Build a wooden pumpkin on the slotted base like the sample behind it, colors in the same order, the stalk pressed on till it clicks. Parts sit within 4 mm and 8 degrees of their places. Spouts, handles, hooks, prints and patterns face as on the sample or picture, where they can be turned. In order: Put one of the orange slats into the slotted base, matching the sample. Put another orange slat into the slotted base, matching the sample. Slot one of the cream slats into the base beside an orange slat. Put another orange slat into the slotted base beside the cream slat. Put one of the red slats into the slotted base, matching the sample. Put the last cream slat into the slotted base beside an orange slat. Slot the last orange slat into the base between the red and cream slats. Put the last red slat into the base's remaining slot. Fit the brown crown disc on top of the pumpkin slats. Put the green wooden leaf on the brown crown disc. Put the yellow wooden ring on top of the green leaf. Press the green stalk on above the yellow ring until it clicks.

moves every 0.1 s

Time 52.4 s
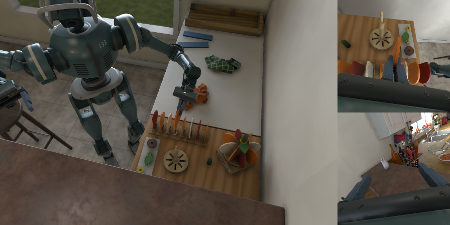C554 R378649344558508419419515443110e282647429 L508740411467571438412499547005e507729512

L512501453500518500500e514496435
L512508453500518500500e508494436
L512514454500518499500e503491437
L512519457499516499500
L509525468499512499500
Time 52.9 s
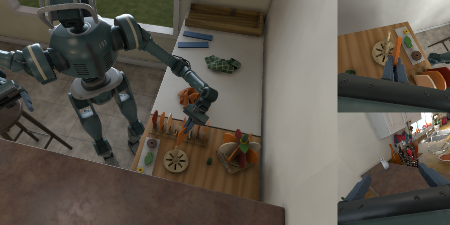C554 R378649344558508419419515443110e282647429 L514745387448571453432499573005e511725478

L505529480500506499500
L503525490500502499500
L501517497
L501509500
hold
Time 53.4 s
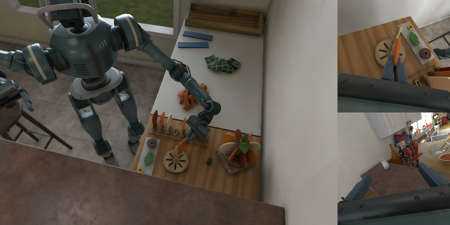C554 R378649344558508419419515443110e282647429 L516755381446572456436500577005e509725471

hold
hold
L500503500
L501507499
L501511499
L501512499499500499500
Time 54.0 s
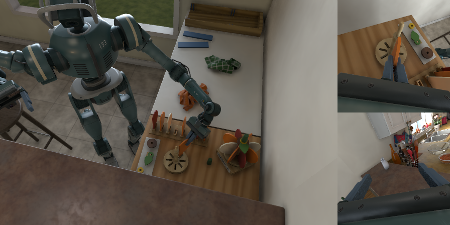C554 R378649344558508419419515443110e282647429 L516758381446572456436500577005e509725470

L501513499
L501513500500500500500
L500513500
L500512500
L500510500
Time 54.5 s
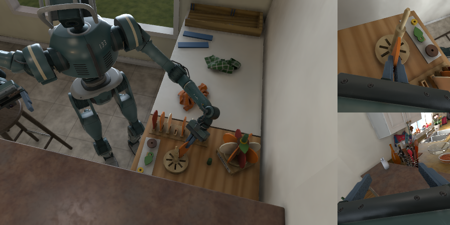C554 R378649344558508419419515443110e282647429 L516765380446572456436500577005e507726470

L500508500
L500505500
hold
hold
hold
L500500500500500500515
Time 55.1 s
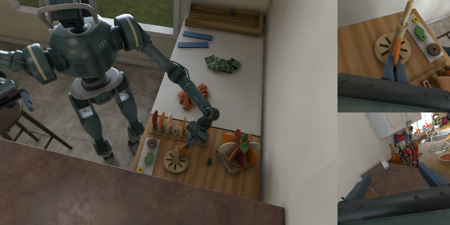C554 R378649344558508419419515443110e282647429 L516767381446572455436500577005e507727470

hold
hold
hold
L501497501
L503492503
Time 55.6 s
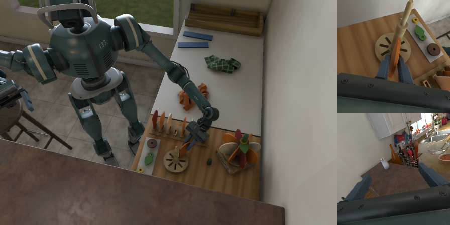C554 R378649344558508419419515443110e282647429 L516767381446572456436500577020e507726470

L506481505
L509468507500499500500
L508461514501494499500e509497519
L504462524502488498500e508503535
L501471535503484497500e506506549
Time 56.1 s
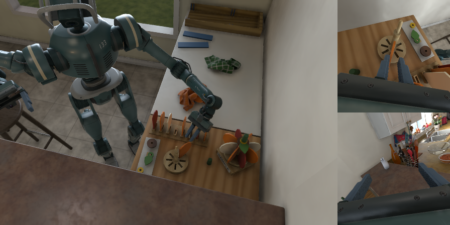C554 R378649344558508419419515443110e282647429 L520751387452573452430500571020e511725479

L500481543504482497500e505504556
L499490547505482497500e502501560
L499495549505481498500e498497560
L499497549505481498500e495492560
L498499550505481498500e492488558
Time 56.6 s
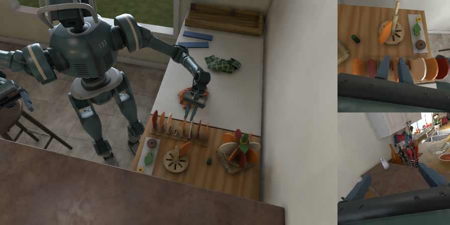C554 R378648344558508419419515443110e282647429 L520745412474579445410500543020e511725510

L498507543504484498500e489491550
L498520532503489499500e485498536
L498525518502494500500
L498521504
L499512496
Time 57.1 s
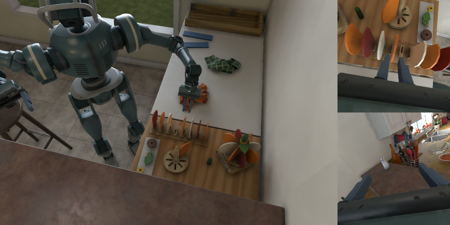C554 R378649344558508419419515443110e282647429 L519753426485582445403500526020e505724526

L500505497
hold
hold
hold
L498505496
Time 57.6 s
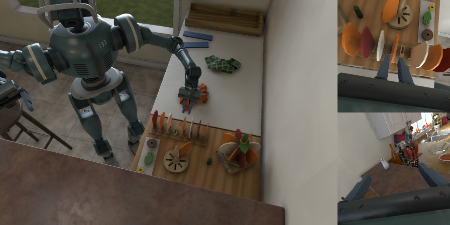C554 R378649344558508419419515443110e282647429 L519755425485582445403500526020e505724526

L497512492
L496520487501499500500
L495525484
L496522486500500500500
L497515491500500500480
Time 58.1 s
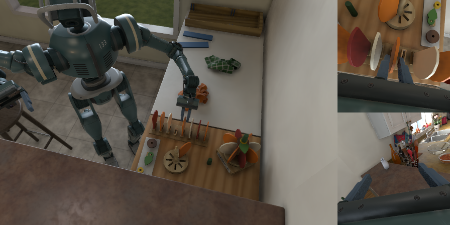C554 R378649344558508419419515443110e282647429 L517765418485583446403499526020e504729520

L499508495
L500504497
hold
hold
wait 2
L499497500
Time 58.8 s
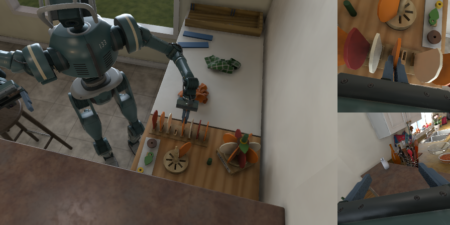C554 R378649344558508419419515443110e282647429 L516766417485583446403500525005e504730519

L499490500
L500481500
L500475499
L498469496499495500500e506496495
L495466491500490500500e505499490
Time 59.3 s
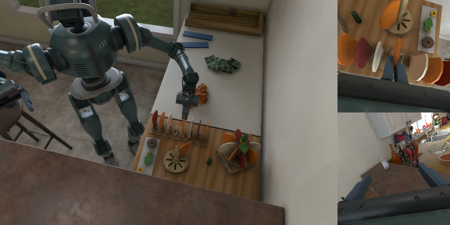C554 R378649344558508419419515443110e282647429 L516754416488583445402500521005e506728518

L491473484500486500500
L488483479500484500500
L486491476500482500500
L485494476500482500500
L485494476500482501500
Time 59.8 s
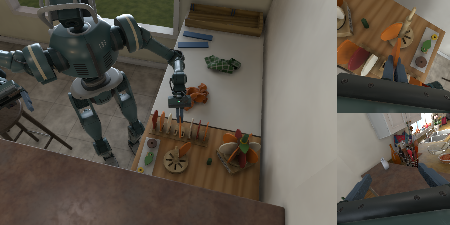C554 R378649344558508419419515443110e282647429 L509747405505583444400499491005e506732506

L485494476500482501500
L485494476500481500500
L485495477501481500500
L485495477501482500500e494503461
L485497477500482500500e500495464
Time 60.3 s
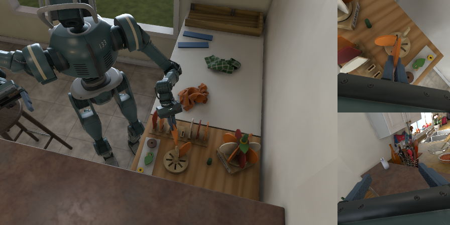C554 R378649344558508419419515443110e282647429 L501744392522584450409499458005e502737486

L485502477500482500500e502491466
L485508478500483501500e501490469
L488519483500486501500e502491480
L493528489500490500500e503493492
L497525495500495500500e504495500
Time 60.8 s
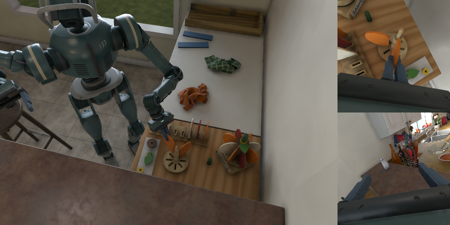C554 R378649344558508419419515443110e282647429 L495752383534584457422499437005e503733473

L499516499e504497503
L500508501e503499503
hold
hold
hold
L500504499
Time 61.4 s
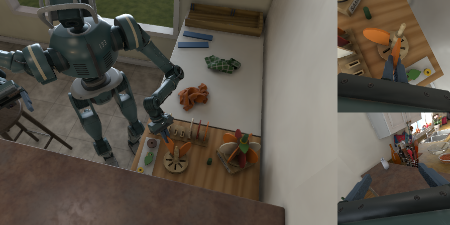C554 R378649344558508419419515443110e282647429 L495755383533584457423498437005e504732474

L500510498e503497501
L500514498500499500500e506494501
L501514499e508492501
L500515499e507493502
L500515500e504496503
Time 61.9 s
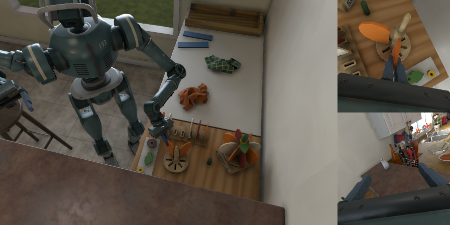C554 R378649344558508419419515443110e282647429 L495763383534584457423498436005e507729474

L500513500
L500511500
hold
L500502500
hold
hold
L500501500500500500515
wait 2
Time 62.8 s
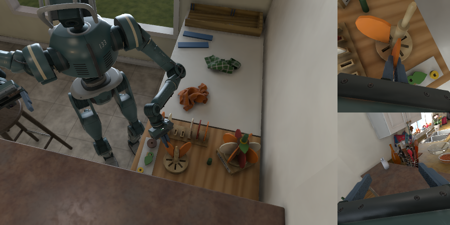C554 R378649344558508419419515443110e282647429 L495766383534584457423498436005e506730475

hold
hold
hold
hold
hold
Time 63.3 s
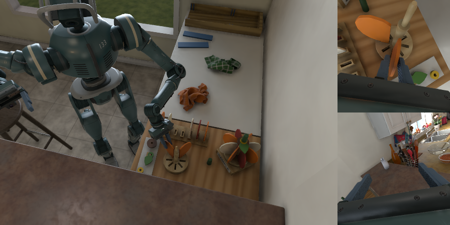C554 R378649344558508419419515443110e282647429 L495767383534584457423498436020e506730475

L499497501
L498492502
L496482504500501500500
L494471506501503501500
L495468508503507502500
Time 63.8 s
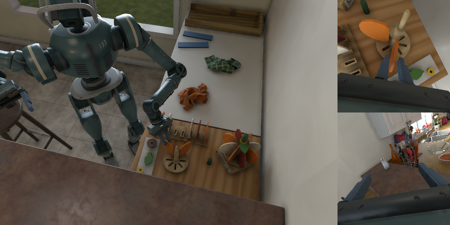C554 R378649344558508419419515443110e282647429 L493759384532584457422498438020e508728475

L497472508506511504500
L498479510508515505500
L499484513508517505500
L500489516508517504500
L501493518509516503500
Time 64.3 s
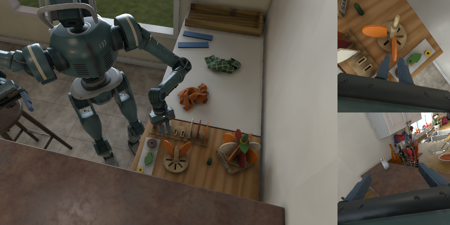C554 R378649344558508419419515443110e282647429 L492749391515591462408499460020e514720478

L501495520509516503500
L501497521510516503500
L502499521510516502500
L502500521510516502500
L502500522510516501500
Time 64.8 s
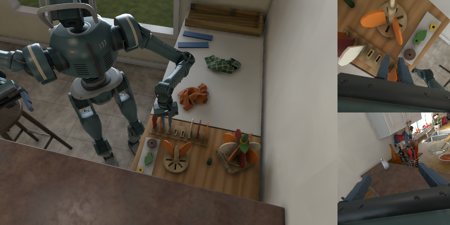C554 R378649344558508419419515443110e282647429 L493747402502597476401500489020e518715483

L503500522510516501500
L503500522510517500500
L503501522509517499500
L504502524509515499500
L505504528508512499500
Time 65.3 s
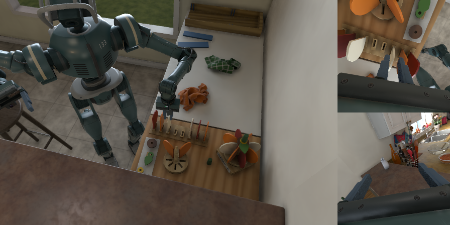C554 R378649344558508419419515443110e282647429 L495748414499600493402500519020e521711487

L504506526505508499500
L503509518502504499500
L501507509
L501504503
hold
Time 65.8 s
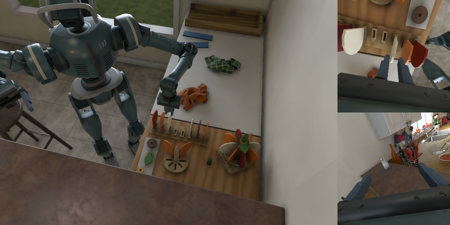C554 R378649344558508419419515443110e282647429 L496751422499600497403500526020e522710493

L500500500
hold
L500503500
L500509500
L500519500
L499529499
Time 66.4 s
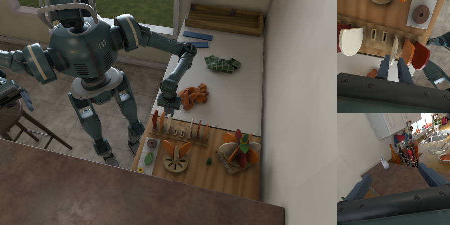C554 R378649344558508419419515443110e282647429 L496755422499600497403500526020e521711494

L500529499
L500522500
L500513500500500500480
L500507500
L500503500
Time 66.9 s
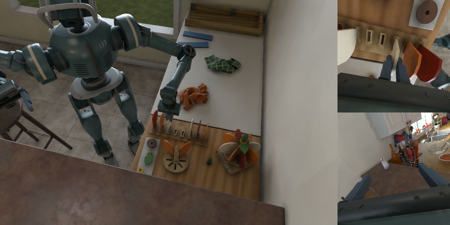C554 R378649344558508419419515443110e282647429 L496765421499600497403500526007e520714495

hold
hold
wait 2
L500496500
L500489500
L501480500
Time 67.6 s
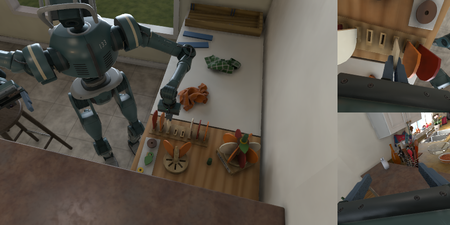C554 R378649344558508419419515443110e282647429 L496763421499600497403500526005e520714495

L501474497
L505469487500503500500
L510466476500507500500
L513466470500512500500e504485469
L513468470500516500500e505477469
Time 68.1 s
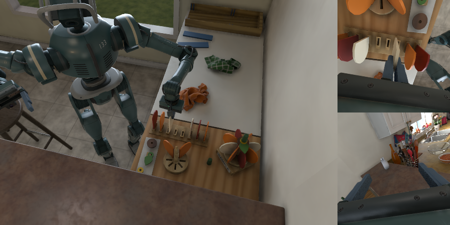C554 R378649344558508419419515443110e282647429 L500747413499600497406500535005e522708485

L512470472500518500500e504474472
L511472473500518500500e502475474
L510473474500518500500e501474475
L510473475500519500500e500474477
L511473475500519499500e498473476
